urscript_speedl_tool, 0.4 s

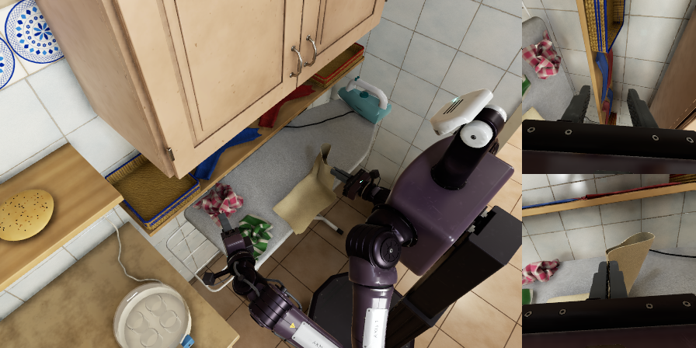R 254 1089 791, -73 9 67, 68 5 73, 3. L -114 897 473, -37 26 89, -10 -97 24, 51. Base. Camera 2140, -1 81 58, 100 2 0

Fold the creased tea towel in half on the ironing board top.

speedl(in_tool([0.015, -0.032, -0.002, -0.01, 0.02, -0.10]), a=5) # right
rq_move(255) # right
speedl(in_tool([-0.001, 0.000, 0.000, 0.00, 0.00, 0.00]), a=5) # left
rq_move(138) # left
set_base([0.000, 0.000, 0.000])
